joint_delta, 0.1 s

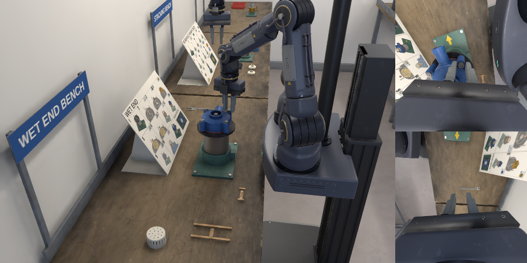R joints -16 5 -15 84 -19 92 82, 402 -307 402, 0 0 -100, 99 15 0, 25. L joints -73 35 -33 108 5 56 107, 317 -44 222, 0 0 -100, -92 39 0, 21. Torso joints 528. Base. Camera 181 1218 888, 18 -84 -52, -98 -19 -3

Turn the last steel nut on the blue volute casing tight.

L446521424502556503742500 B500500500
